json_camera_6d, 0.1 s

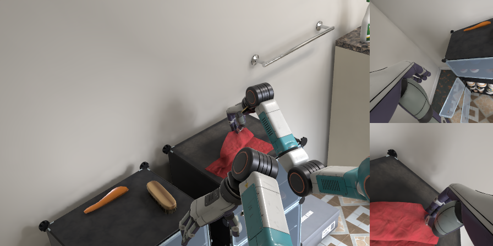R 191 26 1793, 9 82 57, -60 -41 69, 0, tips 17 42 119, 22 57 122, 4 55 123, -12 50 120, -28 53 107. L 58 250 1107, 10 84 54, 99 -6 -11, 93, tips 15 10 122, 21 -103 119, 4 -105 123, -13 -106 119, -28 -102 98. Camera 1057, -10 -84 -54
{"right": {"position": [0.191, 0.026, 1.793], "rotation": [-0.793, 0.401, -0.458, -0.603, -0.409, 0.685], "gripper": 0.000, "thumb": [0.017, 0.042, 0.119], "index": [0.022, 0.057, 0.122], "middle": [0.004, 0.055, 0.123], "ring": [-0.012, 0.050, 0.120], "little": [-0.028, 0.053, 0.107]}, "left": {"position": [0.058, 0.250, 1.107], "rotation": [0.060, -0.544, 0.837, 0.993, -0.056, -0.107], "gripper": 0.093, "thumb": [0.015, 0.010, 0.122], "index": [0.021, -0.103, 0.119], "middle": [0.004, -0.105, 0.123], "ring": [-0.013, -0.106, 0.119], "little": [-0.028, -0.102, 0.098]}}

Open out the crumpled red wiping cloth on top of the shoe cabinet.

{"right": {"position": [0.207, 0.015, 1.777], "rotation": [-0.721, 0.433, -0.540, -0.690, -0.382, 0.615], "gripper": 0.000, "thumb": [0.018, 0.058, 0.112], "index": [0.020, 0.043, 0.116], "middle": [0.005, 0.049, 0.120], "ring": [-0.012, 0.050, 0.120], "little": [-0.027, 0.053, 0.107]}, "left": {"position": [0.058, 0.250, 1.106], "rotation": [0.060, -0.544, 0.837, 0.993, -0.055, -0.107], "gripper": 0.093, "thumb": [0.015, 0.010, 0.122], "index": [0.021, -0.103, 0.119], "middle": [0.004, -0.105, 0.123], "ring": [-0.013, -0.106, 0.119], "little": [-0.028, -0.102, 0.098]}}
